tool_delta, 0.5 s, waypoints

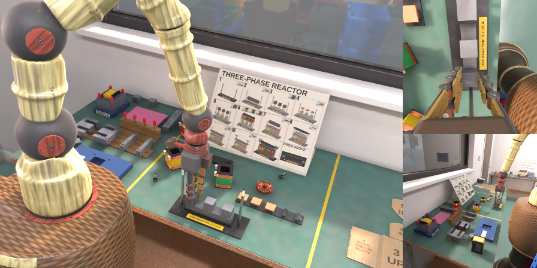R 20 814 876, 0 100 0, -42 0 -91, 29. Base. Camera 878, 3 56 83, 100 -6 0

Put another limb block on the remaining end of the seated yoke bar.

R500500501500500500513 B500500500
